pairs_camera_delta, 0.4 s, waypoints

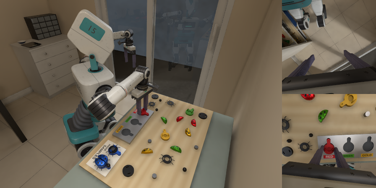R 8 100 940, 0 81 58, -66 44 -61, 46. L -97 -276 1393, 1 81 58, -54 -48 69, 128. Base. Camera 672, -1 -81 -58

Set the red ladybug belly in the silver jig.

R: position x=+0 y=+7 z=+5 grip=-9 | L: position x=+0 y=+0 z=+0 | base forward=+0 left=+0 turn_left=+0.0
